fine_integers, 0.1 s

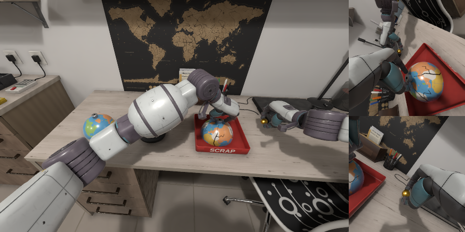R 680 -536 83, 40 -9 -91, 89 -19 41, 11, tips 22 35 153, 24 78 155, 9 56 78. L 705 -314 104, 42 -10 -90, 23 97 0, 20, tips 21 -30 153, 22 -86 155, 9 -54 89. Base. Camera 252 -16 528, 76 -14 -63, -18 -98 0
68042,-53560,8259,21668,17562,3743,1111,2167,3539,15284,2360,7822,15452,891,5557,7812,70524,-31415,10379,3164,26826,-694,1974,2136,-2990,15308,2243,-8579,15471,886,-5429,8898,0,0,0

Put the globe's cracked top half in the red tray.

68033,-53557,8293,21667,17561,3744,0,2313,4501,15096,2508,6932,15249,890,5559,7803,70366,-31341,11243,3164,26824,-695,2586,2125,-2594,15308,2143,-9070,15471,885,-5420,9137,-6,5,1
